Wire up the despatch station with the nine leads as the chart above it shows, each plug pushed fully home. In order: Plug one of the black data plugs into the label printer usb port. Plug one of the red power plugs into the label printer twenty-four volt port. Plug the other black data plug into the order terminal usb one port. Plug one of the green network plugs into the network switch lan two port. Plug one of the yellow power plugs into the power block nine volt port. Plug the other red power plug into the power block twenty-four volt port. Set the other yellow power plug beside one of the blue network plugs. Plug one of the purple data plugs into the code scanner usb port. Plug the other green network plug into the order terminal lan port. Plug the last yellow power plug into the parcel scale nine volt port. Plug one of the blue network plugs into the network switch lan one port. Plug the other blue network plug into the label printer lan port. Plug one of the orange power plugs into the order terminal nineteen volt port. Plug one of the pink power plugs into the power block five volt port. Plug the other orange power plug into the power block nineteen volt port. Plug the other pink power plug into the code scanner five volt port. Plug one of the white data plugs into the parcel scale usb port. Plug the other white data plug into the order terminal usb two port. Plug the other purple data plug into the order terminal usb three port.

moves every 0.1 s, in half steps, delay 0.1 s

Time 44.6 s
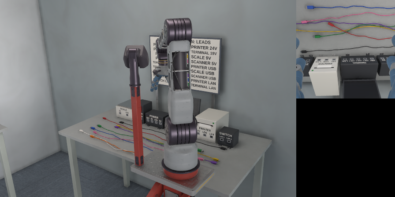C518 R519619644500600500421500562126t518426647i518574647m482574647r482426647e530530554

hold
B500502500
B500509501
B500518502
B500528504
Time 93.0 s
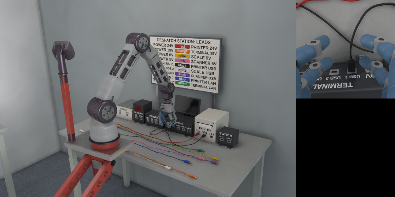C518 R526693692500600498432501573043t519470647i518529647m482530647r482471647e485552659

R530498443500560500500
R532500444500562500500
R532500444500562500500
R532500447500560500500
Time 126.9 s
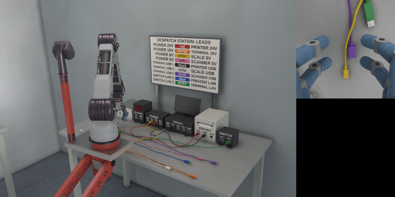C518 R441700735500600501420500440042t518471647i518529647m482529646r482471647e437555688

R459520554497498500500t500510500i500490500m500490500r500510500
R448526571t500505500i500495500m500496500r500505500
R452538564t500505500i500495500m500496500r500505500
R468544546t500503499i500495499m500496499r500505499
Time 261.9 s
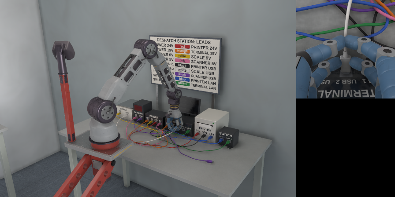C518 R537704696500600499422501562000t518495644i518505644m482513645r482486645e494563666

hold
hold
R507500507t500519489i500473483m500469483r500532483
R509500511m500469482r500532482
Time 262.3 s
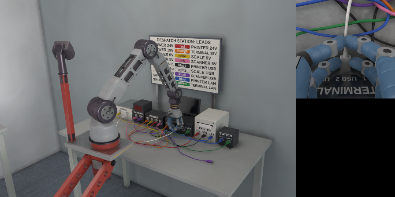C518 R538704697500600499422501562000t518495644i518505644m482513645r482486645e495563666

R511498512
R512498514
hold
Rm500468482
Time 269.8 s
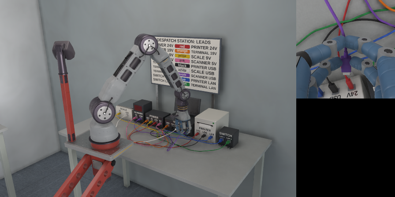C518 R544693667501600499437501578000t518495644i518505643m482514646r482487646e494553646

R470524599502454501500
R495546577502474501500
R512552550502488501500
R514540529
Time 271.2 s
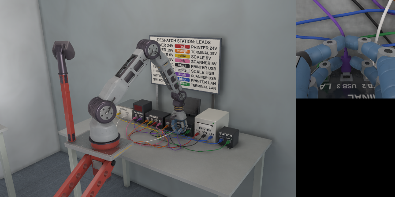C518 R544704688501600500420500560000t518495644i518505643m482514646r482487646e499563660

R510500514
R511500515
R513498516
R511500515
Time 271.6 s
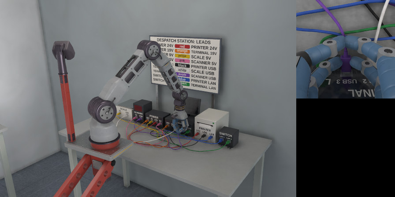C518 R546704689500600500420500560000t518495644i518505643m482514646r482487646e499564661

hold
R507500507
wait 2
R505500506t500509495i500486492m500476488r500524488
R505500503t500496500i500501500m500492496r500508496
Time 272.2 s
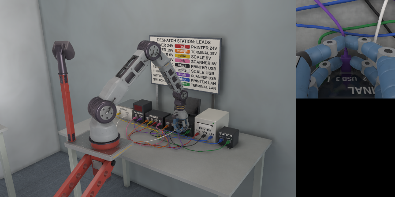C518 R546704690500600500420500560000t518495644i518505643m482514646r482487646e499564661

R503500502t500487502i500513503m500504500r500496500
Rt500488502i500514503m500505500r500494500
Rt500492502i500511503m500505501r500494501
R498500499t500497501
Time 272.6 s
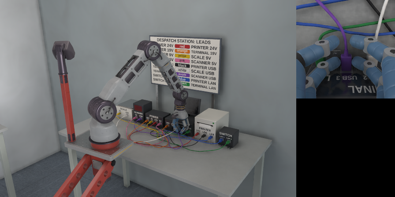C518 R547704691501600500420500560019t518482646i518517646m482518646r482482646e499564661

Rm500501500r500499500
hold
R500498500t500498500i500502500m500501500r500499500
R498482496t500494500i500506500m500505500r500495500
R492464490t500491500i500509500m500508500r500492500
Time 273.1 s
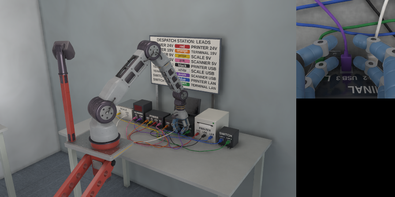C518 R546703690501600500420500560022t518481646i518519647m482520647r482481646e499564661

R480440466t500490500i500511500m500510500r500489500
R472422449t500490500i500511500m500511500r500489500
R492396453t500490500i500511500m500512500r500488500
R520380468t500489500i500511500m500512500r500489500
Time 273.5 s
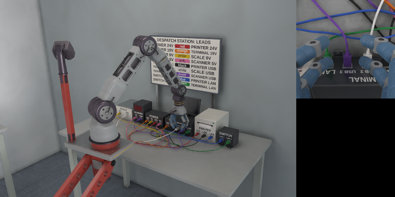C518 R542689683501600501420500560049t518467646i518532647m482532647r482468647e489551651

R536372476497502500500t500491500i500509500m500509500r500491500
R541370480
R541370483r500497500
R543370481
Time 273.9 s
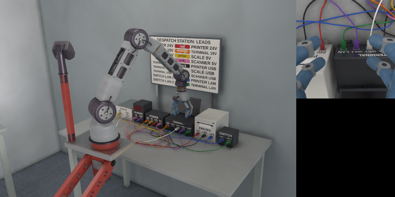C518 R549666679501600500421501561068t518458646i518541647m482542647r482459647e482545644

R541372483m500501500
R541372483
R541376483
R539386483
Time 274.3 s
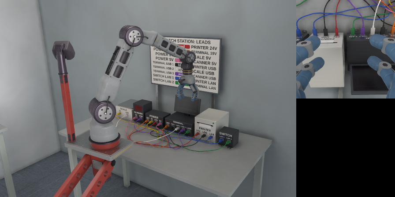C518 R557638675501600500421501561069t518457646i518542647m482543647r482457647e476540639

R528416488
R517448493
R510476497
hold
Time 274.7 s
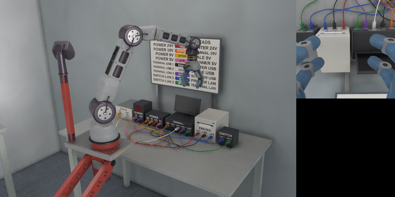C518 R563619672501600500421501561069t518457646i518542647m482543647r482457647e476540637

hold
hold
hold
hold
R497484498
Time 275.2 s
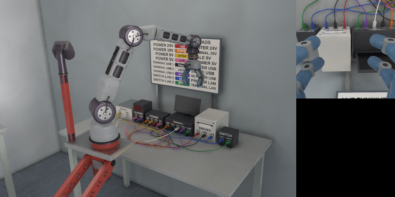C518 R564618672501600500421501561069t518457646i518542647m482543647r482457647e477540637

R495476494
R494518491
R496578492
R495614494
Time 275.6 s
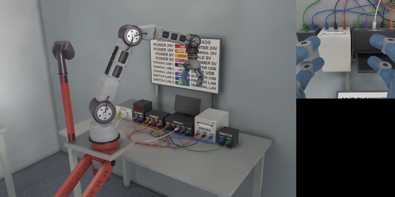C518 R563623670501600500421501561069t518457646i518542647m482543647r482457647e476540636

R495622494
R495626494
R495626494
R496626495
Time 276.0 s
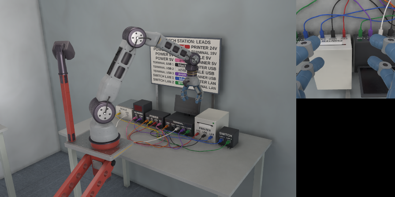C518 R561649669500600499421501561069t518457646i518542647m482543647r482457647e483544639

R496626495
R496624495
R492622497
R484614506
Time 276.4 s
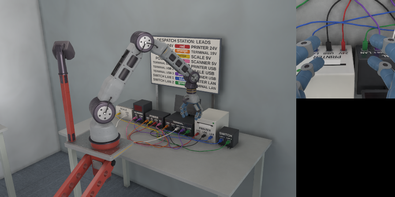C518 R560676668500600499421501561069t518457646i518542647m482543647r482457647e493551643

R470594518
R444530541
R423466561
R412428573
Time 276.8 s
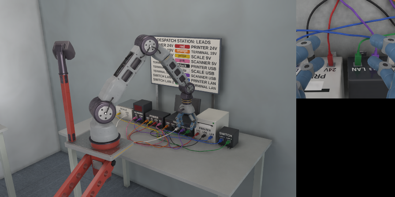C518 R550684676501600499421501561069t518457646i518542647m482543647r482457647e491552648

R414426574
R412424573500500503500
R414426574
R411428574
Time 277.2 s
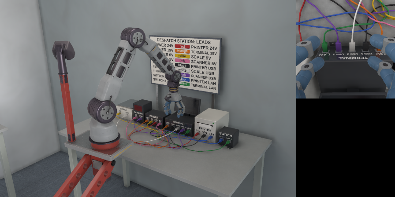C518 R532668692501600499421501561069t518457646i518542647m482543647r482457647e474543650

R411428574
R414426574
R414426574
R414426574
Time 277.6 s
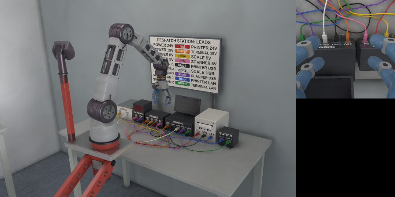C518 R513653707501600499421501561069t518457646i518542647m482543647r482457647e460537649

R414426574
R414428574
R414428574
R414428574
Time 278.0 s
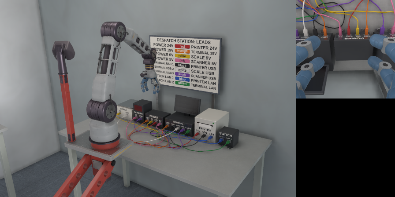C518 R497639721501600499421501561069t518457646i518542647m482543647r482457647e453535649

R412426573
R416430571
R424436564
R444454549
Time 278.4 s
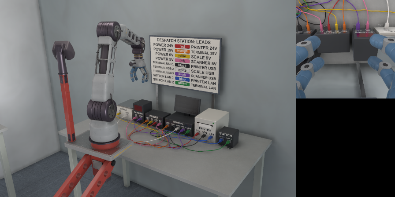C518 R477622738500600499421501561069t518457646i518542647m482543647r482457647e445535652

R464470531
R484486516
hold
hold
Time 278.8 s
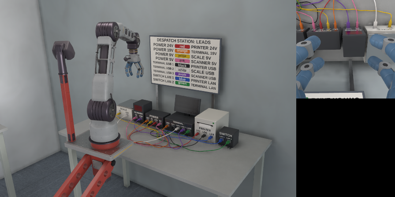C518 R472618742500600500421500561069t518457646i518542647m482543647r482457647e444536654

hold
hold
hold
hold
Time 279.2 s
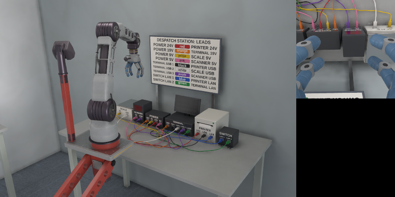C518 R472618742500600500421500561069t518457646i518542647m482543647r482457647e444536654

hold
hold
hold
hold
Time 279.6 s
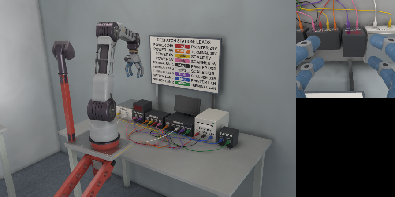C518 R472618742500600500421500561069t518457646i518542647m482543647r482457647e444536654

done
